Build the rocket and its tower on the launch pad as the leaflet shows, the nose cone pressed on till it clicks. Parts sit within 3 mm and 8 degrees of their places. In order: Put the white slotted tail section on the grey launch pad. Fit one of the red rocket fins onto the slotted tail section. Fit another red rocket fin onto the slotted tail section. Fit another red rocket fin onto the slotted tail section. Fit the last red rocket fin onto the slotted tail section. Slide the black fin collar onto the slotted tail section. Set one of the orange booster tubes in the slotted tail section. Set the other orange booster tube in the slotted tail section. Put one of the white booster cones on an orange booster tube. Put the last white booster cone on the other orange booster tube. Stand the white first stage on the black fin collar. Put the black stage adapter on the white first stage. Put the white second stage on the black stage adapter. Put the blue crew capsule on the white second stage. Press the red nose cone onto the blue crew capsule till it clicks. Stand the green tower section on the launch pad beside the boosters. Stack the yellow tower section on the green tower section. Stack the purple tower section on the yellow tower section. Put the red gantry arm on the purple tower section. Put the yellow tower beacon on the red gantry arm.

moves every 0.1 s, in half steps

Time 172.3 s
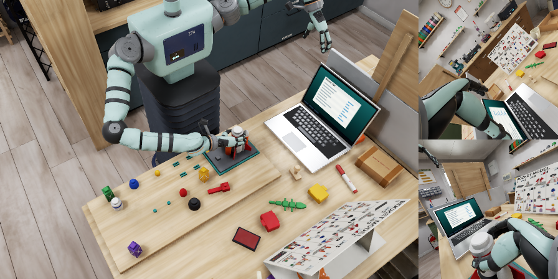C553 R520778465544544578588496452046t513510605i517569605m503569606e409743443 L590704511500600500443500582081t513510603i518411604m503410605e581688599

R498496501t500494500i500506500m500506500
R498486501t500489500i500511500m500510500
R496474499t500485500i500515500m500514500
R484476478495500503500t500484498i500512499m500515499
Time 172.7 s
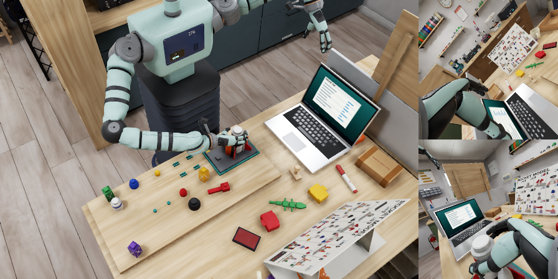C553 R520775465545544578588496452068t513500605i518581606m503579606e409741442 L590704511500600500443500582081t513510603i518411604m503410605e581688599

R464484452490500505500i500508498
R447496428475498513500m500505500
R435512410458498523500
R431520402450498529500e482418484
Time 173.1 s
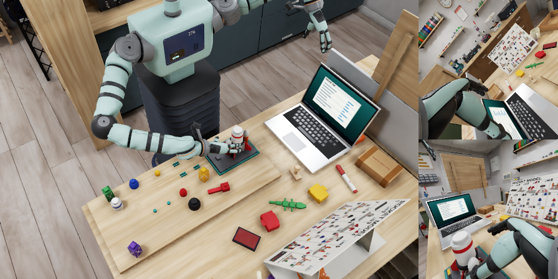C553 R510775449539562568589496454081t513490603i517585605m503590605e402730440 L590704511500600500443500582081t513510603i518411604m503410605e581688599

R431524402445496529500e489422488
R431526402443496531500e492430493
R431526402443498531500e492440498
R433528405443498529500e501452498
